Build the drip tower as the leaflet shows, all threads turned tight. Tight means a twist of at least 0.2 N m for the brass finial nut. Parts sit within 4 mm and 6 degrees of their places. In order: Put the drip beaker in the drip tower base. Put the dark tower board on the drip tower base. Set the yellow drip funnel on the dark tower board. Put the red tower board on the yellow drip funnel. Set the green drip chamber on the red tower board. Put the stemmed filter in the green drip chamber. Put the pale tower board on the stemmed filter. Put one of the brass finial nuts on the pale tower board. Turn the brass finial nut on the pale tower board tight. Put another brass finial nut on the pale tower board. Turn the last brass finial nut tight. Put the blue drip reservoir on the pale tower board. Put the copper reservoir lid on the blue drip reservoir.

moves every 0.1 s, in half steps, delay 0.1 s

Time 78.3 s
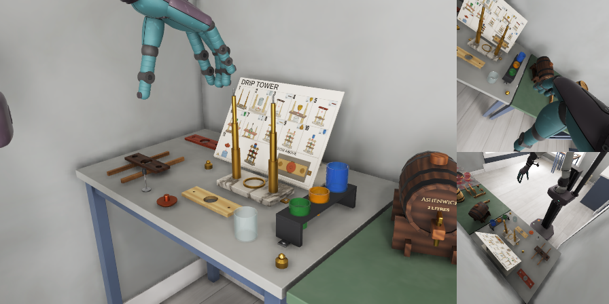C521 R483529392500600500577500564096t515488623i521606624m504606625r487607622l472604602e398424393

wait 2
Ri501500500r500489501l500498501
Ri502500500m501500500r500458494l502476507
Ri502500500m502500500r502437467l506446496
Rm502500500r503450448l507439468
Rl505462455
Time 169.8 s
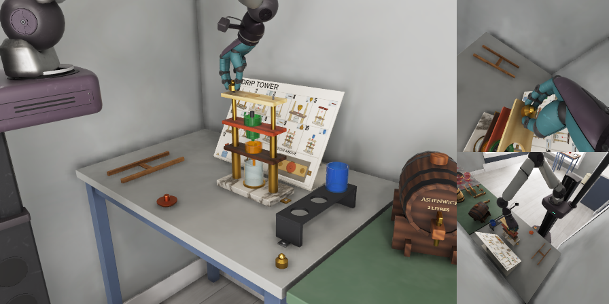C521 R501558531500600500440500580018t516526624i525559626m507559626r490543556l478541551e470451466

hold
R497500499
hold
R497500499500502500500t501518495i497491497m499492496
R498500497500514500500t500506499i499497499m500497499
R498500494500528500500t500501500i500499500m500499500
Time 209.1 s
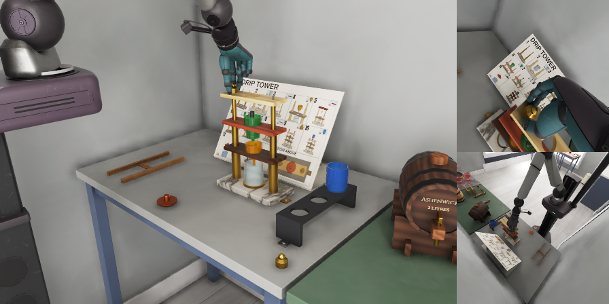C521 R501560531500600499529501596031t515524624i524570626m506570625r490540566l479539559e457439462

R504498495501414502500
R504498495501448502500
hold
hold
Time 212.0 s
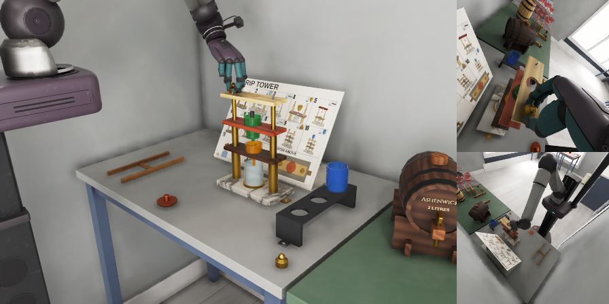C521 R502560530500600500548500412018t513529624i524562625m506562624r490543556l478541551e456447493

R501496502500636500500t506525491i498488496m500491496
R501496502500616500500
R500496500500590500500t506525491i498487495m499490495e542548492
R500496500500554500500m499489495
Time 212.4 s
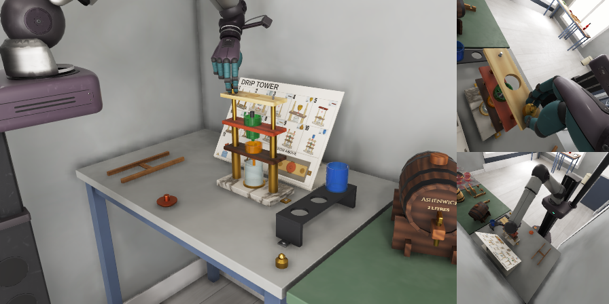C521 R502560531500600500475500403018t512530623i524563625m507564625r490543556l478541551e464458498

hold
Rt508525490i497486495m500488495
R502496499502502499500t507527489i497484494
Rt507527489m499487494
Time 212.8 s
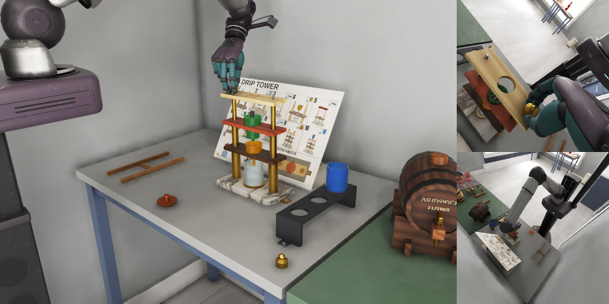C521 R502560531500600499459499409018t514530623i524563625m506563624r490543556l478541551e467462496

Rt505521493i498488496m499490496
R501496497500498500500t502507498i499496499m500497499
R501496497500494500500t500499500i500501500m501501500
R501496497500490500500t500497500i500503500m501503500
R501498497502486499500t500496500i500504500m500504500
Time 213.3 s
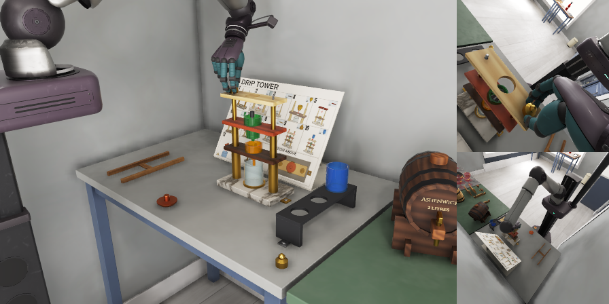C521 R502560531500600499460499408020t514529624i524564625m506564625r490543556l478541551e467462496

R499498498502472499500
R499500498500454500500
R499500498500426500500t501498500i500502500r500499502l500499502
R498500497500402500500r500498506l500498505
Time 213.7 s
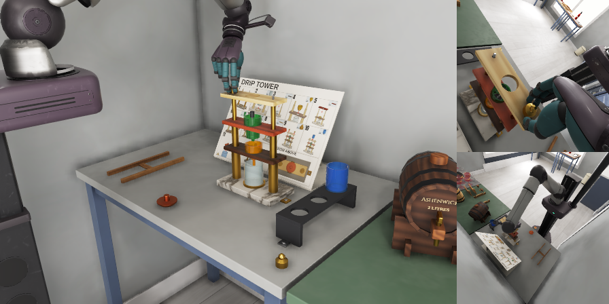C521 R502559531500600500474500403028t514526623i524568626m506568625r490543556l478541551e466460496

R498498497500384500500t501499501i499501500m500501501r500499504
R496498498500382500500t500499501r500498506
R499498498500398500500m500501500r500499505l501500502
R499498498500422500500r500498503
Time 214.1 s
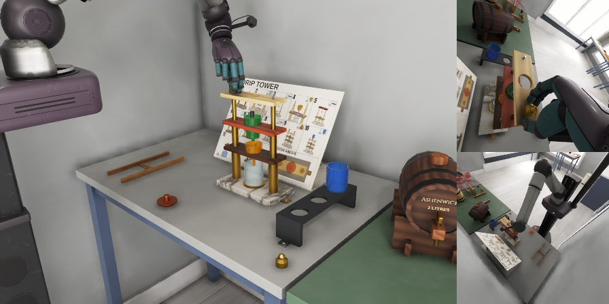C521 R502560531500600500536500407030t515524624i524570625m506569626r490541561l478539555e461452493

R499498498500454500500r500500502l501500502
Rl500500502
Rr500500501
Rl500500502
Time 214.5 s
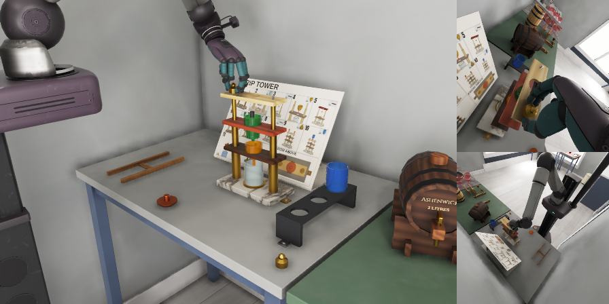C521 R502560531500600500566500425031t515524624i524570625m506570625r490540565l479539558e458447490

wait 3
R500498496
R501498494
hold
hold
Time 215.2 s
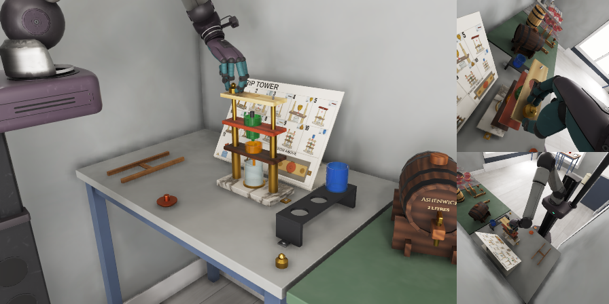C521 R502559530500600500566500425031t515524624i524570625m506570625r490540566l479539560e458447490

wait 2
R498500497t500505500i500495500m500496500
R495500496
Rt500505500i500494500m500496500
Rt500500499i500494500m500496500
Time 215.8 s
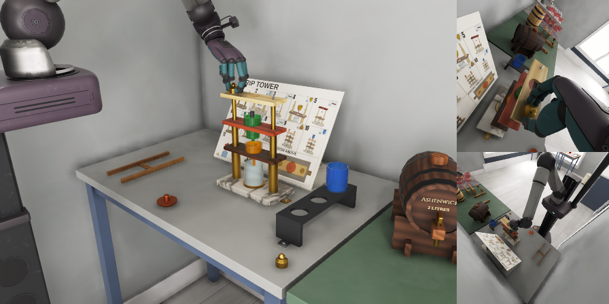C521 R502560530500600500566500425025t515527625i524566626m506567625r490540566l479539560e458447489

R498498497500504500500t500499500i500499500m500496500
R500498496500508500500t500501499i500498499m500501500
R499498498500512500500t501516496i499493497m500496498r500500499l500500499
R499498498500514500500t503530490i498486495m499489495r500500497l500500497
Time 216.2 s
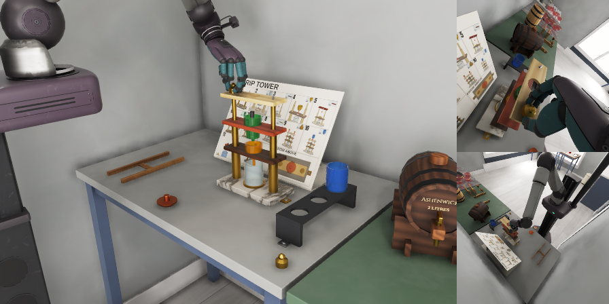C521 R502559530500600500565500424023t515526624i524564626m506564625r490540566l479539560e458447490

R499498498500516500500t504538484i497481493m499484493l501500497
R500498496500516500500t504533487i497482494m499486494r500500497
R500498496500518500500t504526490i497485495m500489495r500500497l501501498
R500498496500518500500t505529488i497484494m500487494l501501498
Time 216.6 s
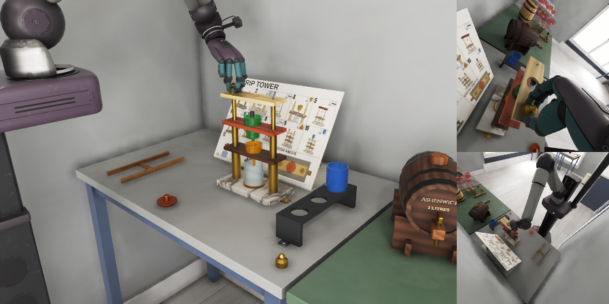C521 R502560530500600500558500418017t514530624i525562625m505563624r490540563l479539557e459448491

R500498496500518500500t506531487r500500497l500500498
R500498496500518500500t507530487r500500497l500500498
R500498496500518500500t507528489i496486495m500488495l500500498
R500498496500518500500t508527490r500501498l500501498
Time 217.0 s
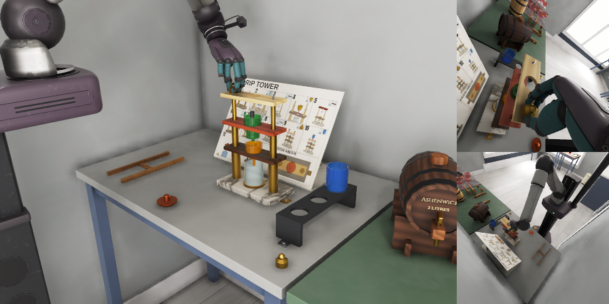C521 R502560530500600500549500413017t512530624i525562625m506563624r490540559l479540554e459450492

R498498497500518500500t508526490i497487495m500488495r500501498l500501498
R497498495500518500500t509525491m499489495
R497498495500520500500t510524491i497488496r499501499l500501499
R497498495500518500500
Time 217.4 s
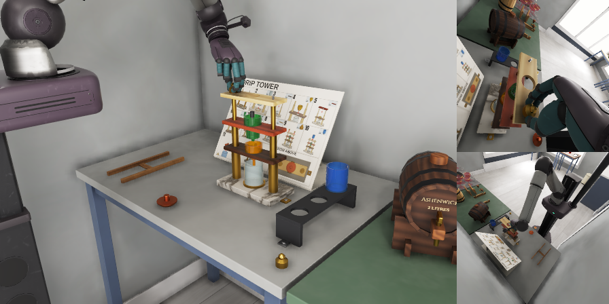C521 R502560530500600500540500408018t511530624i525561625m507564625r490541557l478541552e460451493

R497498495500514500500t511523492r500502499
R500498496t511524491i497487495m500490496
hold
hold
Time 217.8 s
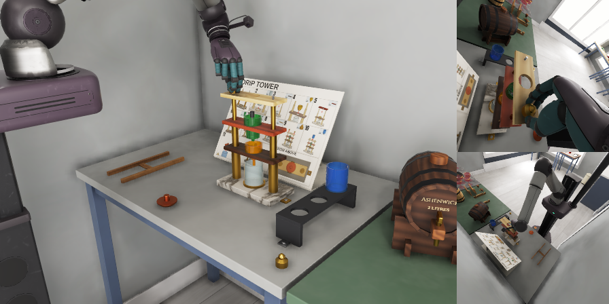C521 R501560530500600500532500405017t511530624i524563626m506562624r490542556l478542551e461452494

R501498497500498500500t509519494i498489496m500493497
R500498500500494500500t503507499i499496499m500498499
R500498500500492500500t500499500i500501500m500501500
R500498500502488499500t500497500i500503500m500503500
R499498498502476499500t501495500i500505500m500505500
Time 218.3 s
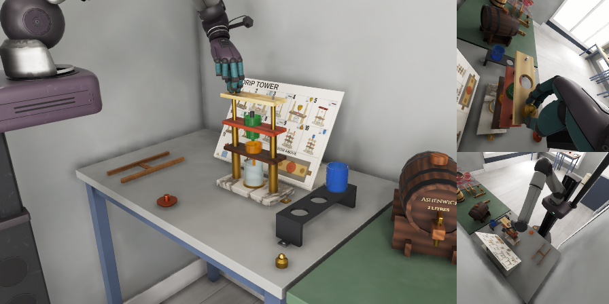C521 R501560530500600499535499406020t511529624i524564626m506563624r490543556l478542551e461452493

R499498498501460502500t503494500i500506500m500507500r500500503l501498502
R498498497501450502500t503497500i500504500m500507501r500499504l501497503
R498498497500448500500m500502501r500498507l500499504
R499498498500462500500r499499504l500499503
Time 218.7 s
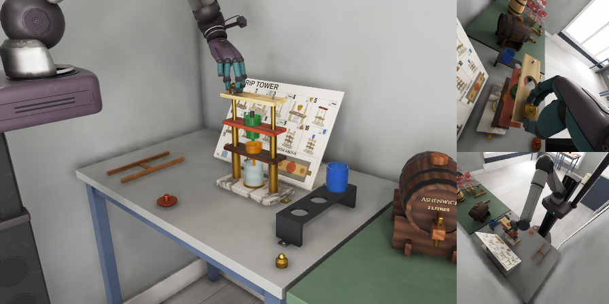C521 R502560530500600500552500415032t513523624i524570625m506570625r490542558l479540553e459449491

Rt501500500r499500504
R499500498r500500502l500500502
Rr500500502l500500502
Rr500500502
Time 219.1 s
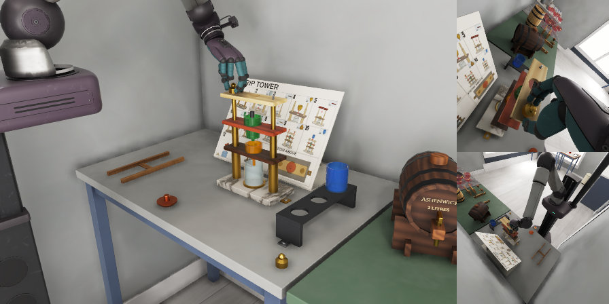C521 R501559531500600500566500425032t514523624i524570625m506570625r490541564l478539556e458447490

Rt500505500i500495500m501495500r500499502l501500503
R500498496t500510500
Ri500495500m500495500
R501498494t500500501i500494500m500495500
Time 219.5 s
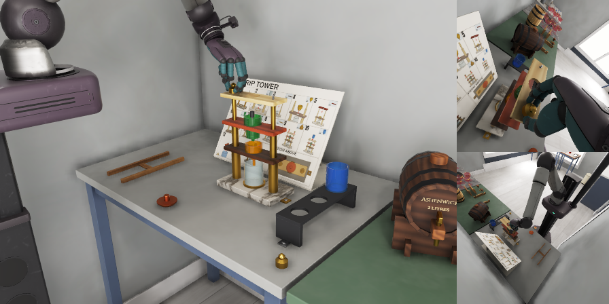C521 R501559530500600500566500425022t515529624i524566626m507566625r490540566l479539560e458447489

R501500494500502500500t501505499i499497499m500497499
R500500496500506500500t502520493i498491497m499491496r500500497l500500498
R499500498500508500500t504534485i498486494m499487493
R501498497500512500500t504536483i498484494m499485493r500500497l501500497
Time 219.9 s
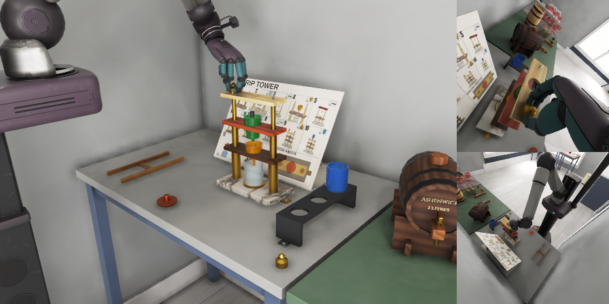C521 R501560530500600500565500424019t515530624i524564625m506563625r490540565l479539559e458447489

R500498496502514499500t505536484i497482494m499484493r500500497
R501498494502518499500r500500497l501501497
R501498494500518500500m500484493r500500497
R500498496500518500500t505533485i497484494m501486494r500500497l500500498
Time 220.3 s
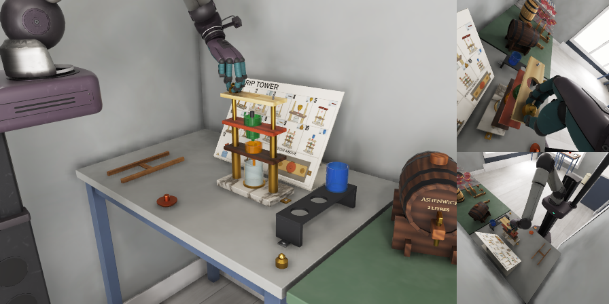C521 R502560530500600500558500418017t514530624i524563625m505562624r490540561l479540555e459448490

R500498496500518500500t505530488i498486495m501487495r500501497l500500498
R500498496500518500500t504528489i498487495m500488495l500500498
R500498496500518500500t504526490i498488496m499489495r500501498l500501498
R500498496500518500500t504524491i498489496m499490495r500501498
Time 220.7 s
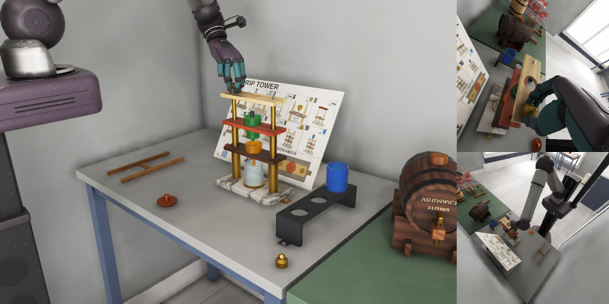C521 R502560530500600500549500413018t513530624i524563625m507563625r490541558l479540553e460450491

R500498496500518500500t505523492i498490497m499490496l500501499
R500498496500518500500r499501499l500501499
R500498496500518500500t506525491r499501499
R500498496500518500500
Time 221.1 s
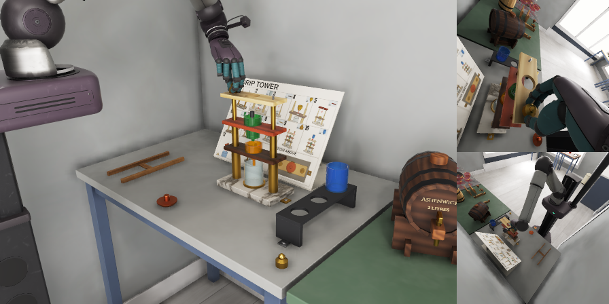C521 R502560530500600500540500408018t513530624i524563625m506563625r490542556l478541551e460451493

R500498496500518500500
Rt506526490i498488496m500489495r500501500
hold
hold
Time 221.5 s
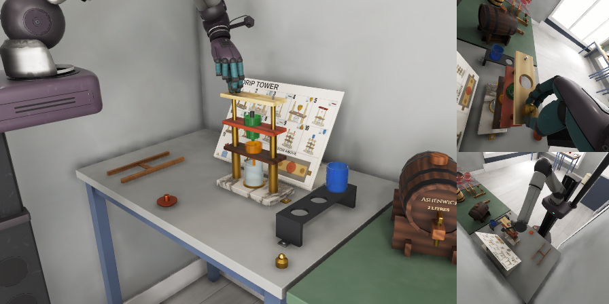C521 R502560530500600500532500405018t513530624i524563625m506563625r490542556l478542551e461453493

R500498496500508500500
R500498496500512500500
R500498496500518500500
R500498496500518500500
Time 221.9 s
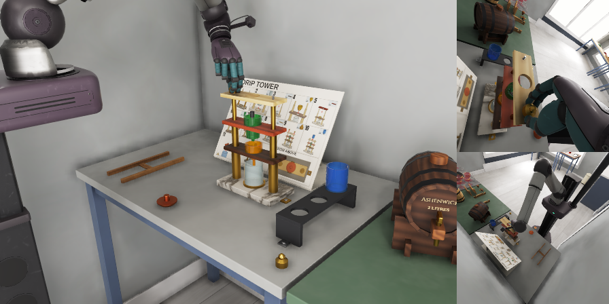C521 R502560530500600500528499404018t513530624i524563625m507563625r490543556l478542551e462453494

R500498496500518500500t508526490
R500498496502518499500
R500498496503518501500
R500498496501518502500
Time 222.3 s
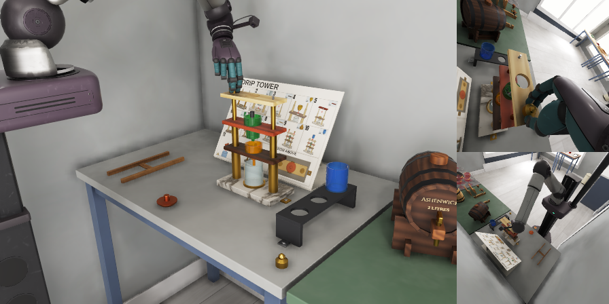C521 R502560530500600500518500402018t512530624i524562625m507563625r490543556l478542551e462454494

R500498496500518500500
R500498496500518500500
R500498496500514500500
Rt509526490
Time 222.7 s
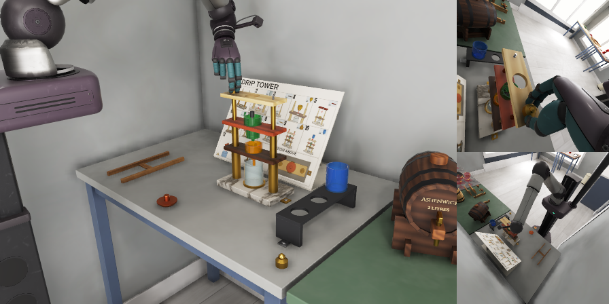C521 R502560530500600500508500400018t512530624i524562625m507563625r490543556l478542551e463456495

hold
hold
R498498494500506500500
R498498494500512500500t510526490m499488495
R500498496500518500500
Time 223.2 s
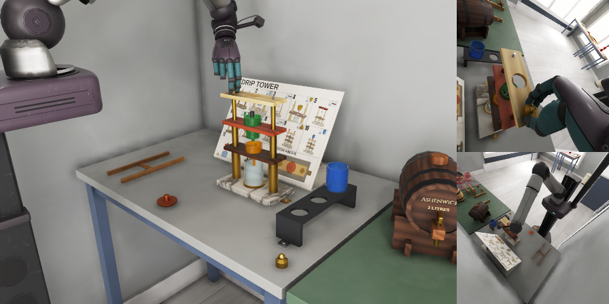C521 R502560530500600500505500400018t512530624i524562625m507563625r490543556l478542551e464456495

R500498496500520500500e502506506
R500498496502520499500
R500498496502518499500
R500498496500518500500t511526490
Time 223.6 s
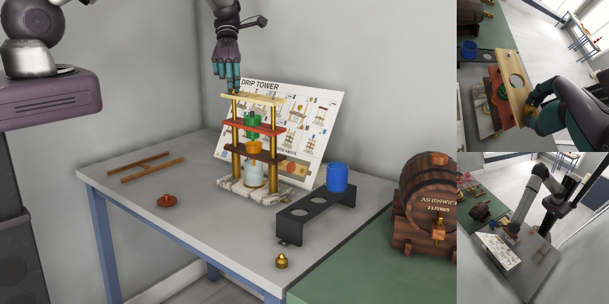C521 R502560530500600500495500400018t513530624i524562625m507563625r490543556l478542551e464457496

R500498496500518500500
R500498496500514500500
hold
hold
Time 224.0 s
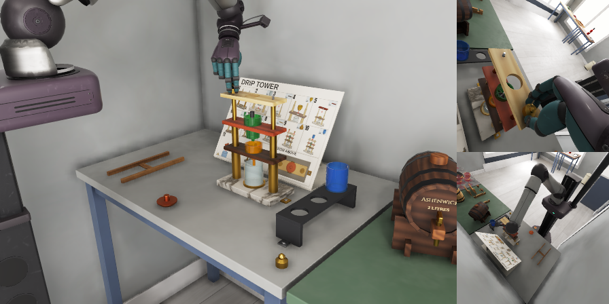C521 R502560530500600500486500401018t512530624i525562625m507563625r490543556l478542551e465458496

Rt512527490
hold
Rt510520493i497491497m499491496
Rt503507498i499497499m500497499
R500496496t500499500i500501500m500501500
R498494497t500497500i501503500m500503500
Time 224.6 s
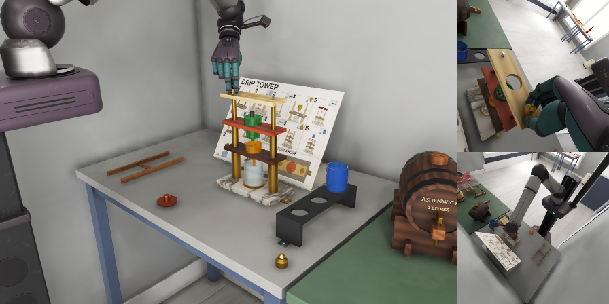C521 R502560530500600500485500401019t512529624i524562625m507564625r490543556l478542551e465458496

R498492497t501496500i500506500m500505500
R499482498t503485500i500517500m500516500r500499502l500499501
R499472498t503483500i499516500m500515500r500498506l501498505
R501456497t502489500r500499504l500499504
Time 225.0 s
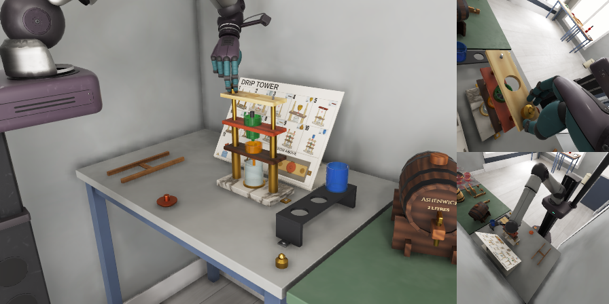C521 R502558530500600500484500401041t513519624i525574625m507575625r490542557l478541552e465458496

R500448493500498500500t501497500r500499503l500499503
R503448475500492500500r500500502l500500502
R506460454500484500500
R511478427500474500500r500500502l501500502
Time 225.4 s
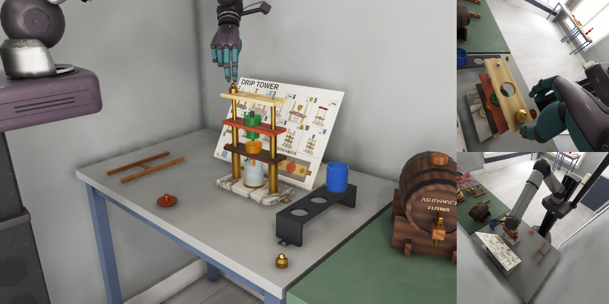C521 R502550528500600500487500401055t515512624i524581625m507581625r490541562l478540556e463454493

R515496408500464500500r500500502
R517518392500458500500r500500502l500500502
R517538385500456500500r500500502
R516558386500456500500l500500501
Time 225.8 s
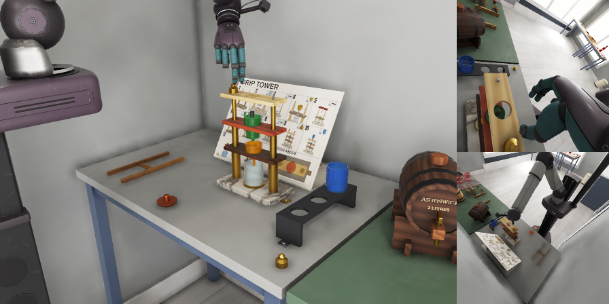C521 R505550513500600500508500400054t515512624i524581625m507581625r490541564l478540558e460446484

R515570389500458500500r500499501
R515578393500458500500
R518582397500460500500
R520582397500460500500
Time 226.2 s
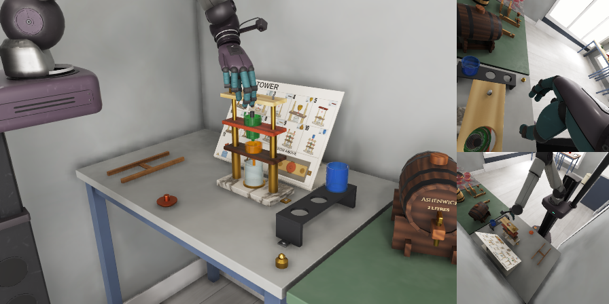C521 R508562494500600500533500406054t515512624i524581625m507581625r490540566l478540559e460443475

R520582397500460500500
R522580396500458500500
R520582397500458500500
R520582397499458498500
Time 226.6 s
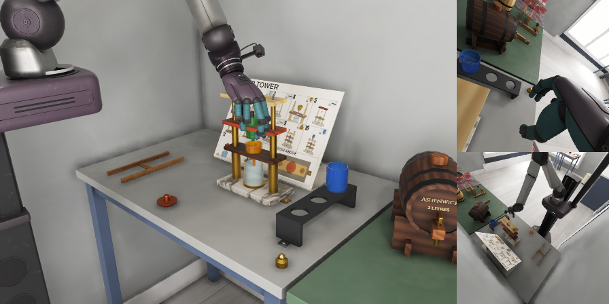C521 R512577476500600500555500417054t515512624i524581625m507581625r490540566l478540559e464446470

R520582397499458498500
R521582399499458498500
R521582399500460500500
R521584399502460499500
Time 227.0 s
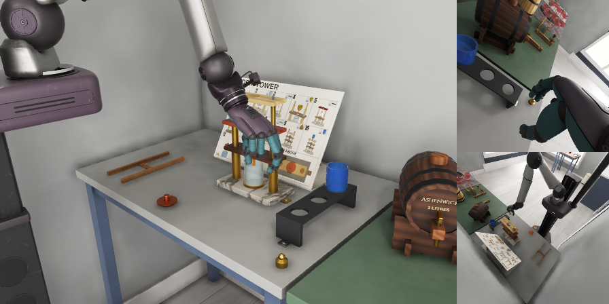C521 R516591459500600499574500433054t515512624i524581625m507581625r490540566l478540559e471453466

R521584399502460499500e545576380
R523582398501458497500
R524580400501460497500
R524574407501462497500
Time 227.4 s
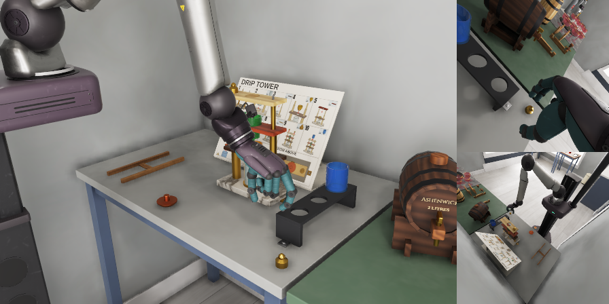C521 R519606441499600500588501453054t515512624i524581625m507581625r490540566l478540559e479466448

R520566419501468497500
R517550437501474497500
R511534453501482497500
R506518475501490497500
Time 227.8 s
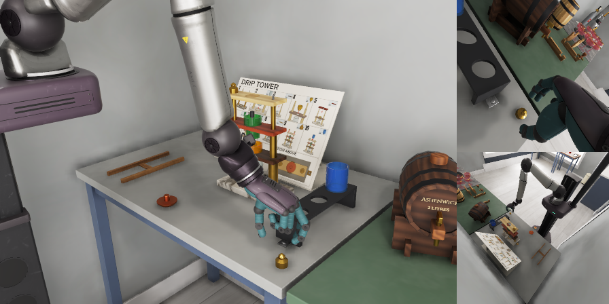C521 R523617428499600500596501471054t515512624i524581625m507581625r490540566l478540559e480478428

hold
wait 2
R499498498
R499500498t500505500i500495500m500495500
R500510500
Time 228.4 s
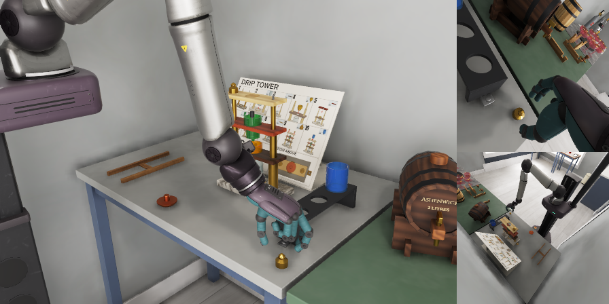C521 R523619426500600500596500474054t515512624i524581625m507581625r490540566l478540559e479481423

R499520503t500505500i500495500m500495500
R500530504t500504500i500495500m500495500
R499534503t500504500i500495500m500495500
R501534502t500504500i500495500m500495500
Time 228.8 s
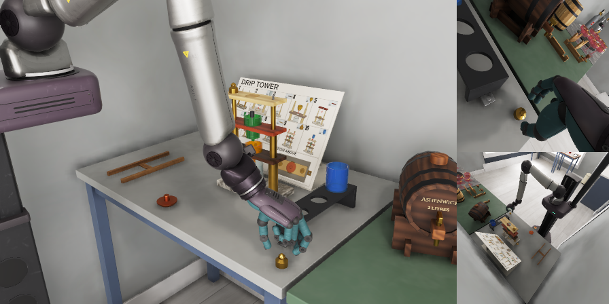C521 R524622426500600500596500474043t515517624i524575625m506575625r490540566l478540559e480484423

R498534501t500504500i500496500m500495500
R498532501t500504500i500496500m500495500
R498528501t500504500i500496500m500495500
R498518501t500504500i500496500m500495500
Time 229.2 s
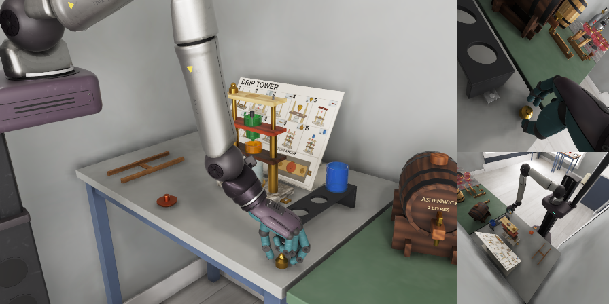C521 R524628426500600500596500474032t515522624i524569625m506569625r490540566l478540559e481490423

Rt500505500i500496500m500495500
Rt500505500i500496500m500495500
R497500499t500505500i500495500m500495500
Rt500501500i500495500m499500500
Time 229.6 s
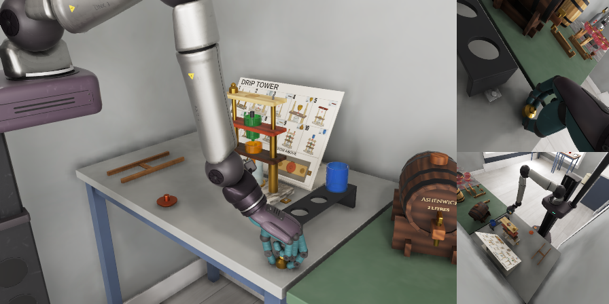C521 R524630426500600500596500474023t515526625i524564625m506563625r490540566l478540559e482492423

Rt500504499i500499500m500499499
Rt501512497i499497499m500495498r500500499l501500499
Rt501520494i498494497m500491496r500500497l501500498
Rt502524493i498490497m499489496l501500497
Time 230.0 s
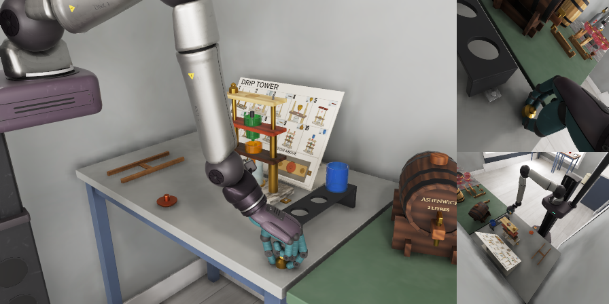C521 R524630426500600500596500474021t515526625i524563626m506562625r490540566l478540559e482492423

R498498501i499490497r500500497
R498488501t501522493r500500497l500500498
R499472503500498500500t501521493i498489496r500500497l500500498
R500448514500492500500m500489495r500500497l500501498
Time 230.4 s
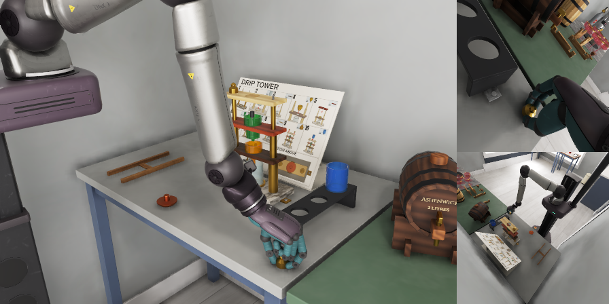C521 R524630426500600500596500473018t516529624i524563625m506562625r490540562l479540556e482492423

R501428528500486500500e485434507
R501410551500478500500r500501497l500501498e481418514
R502400567500470500500
R504396581500464500500
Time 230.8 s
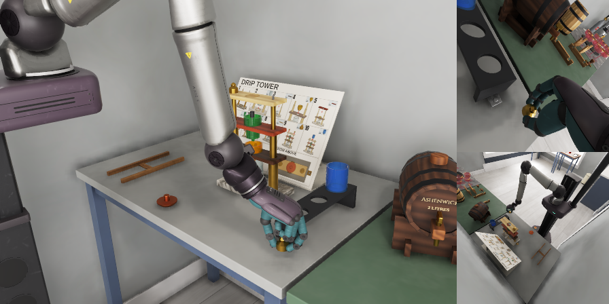C521 R524620430500600500598500480018t516529624i523563625m506562625r490540559l479541553e480482424

R504398585500462500500t500521493r500501499l500501498
R506398588500460500500
R504398589500460500500
R504398589500458500500r499501499
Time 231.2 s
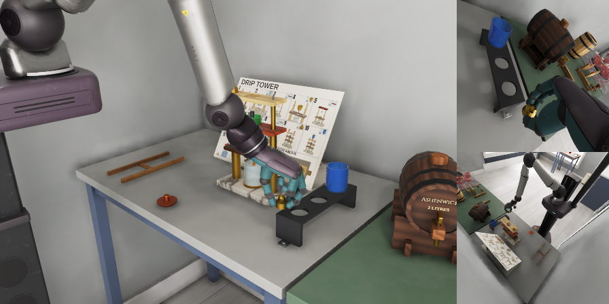C521 R526602445500600500600500502018t515529624i523562625m506562625r490541557l478542551e475466429

R504400589500458500500
R504400589502458499500
R504400589503460501500
R504400589501460502500
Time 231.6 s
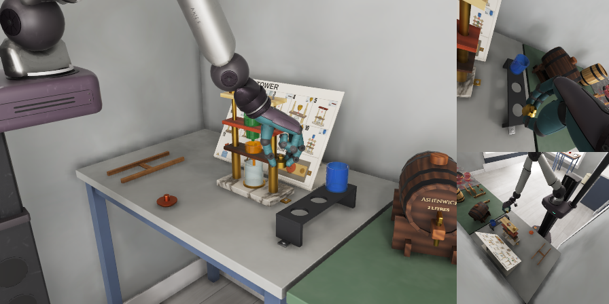C521 R527585460500600499596500527018t515529624i523562625m506562625r490542556l478542551e467453433

R506400588500460500500
R505402591500458500500
R505404594502458499500
R502410600502458499500
